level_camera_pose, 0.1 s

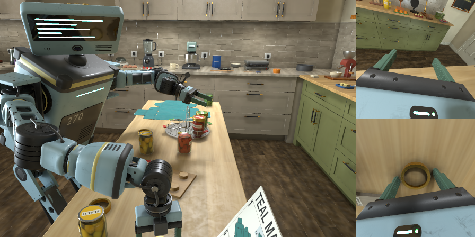R -44 536 523, 0 100 0, 98 0 21, 87. L 139 303 1147, 91 27 -33, -34 0 -94, 94. Base. Camera 553, 0 32 95, 100 -1 0
R489634381500600500598500521087 L535576537591527467466500406094 B500500500

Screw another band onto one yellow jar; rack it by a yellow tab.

R489634381501600500598499521058
